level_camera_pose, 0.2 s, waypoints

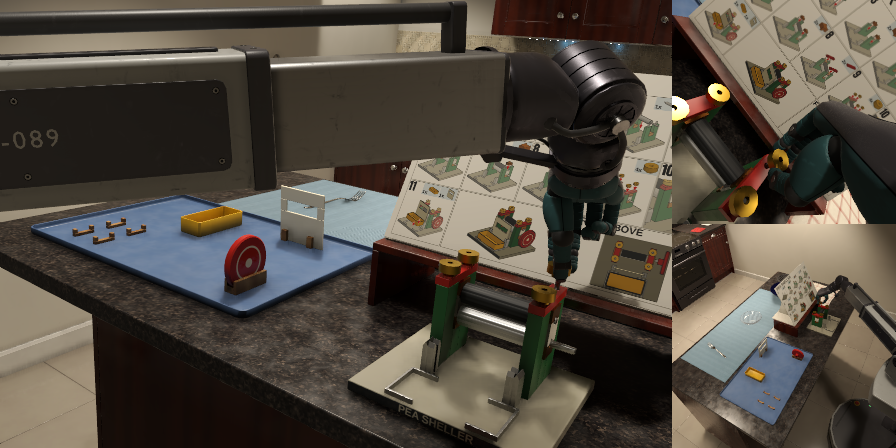R 270 225 647, 11 99 0, 36 -4 93, 16, tips 16 33 121, 24 67 123, 5 62 122, -8 29 71, -17 29 63. Base. Camera 381, 2 29 96, 100 -7 0
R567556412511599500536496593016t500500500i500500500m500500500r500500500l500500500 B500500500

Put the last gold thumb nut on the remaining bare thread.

R567557412511599500536496593001t502517493i499494499m500490496r500500498l501500501
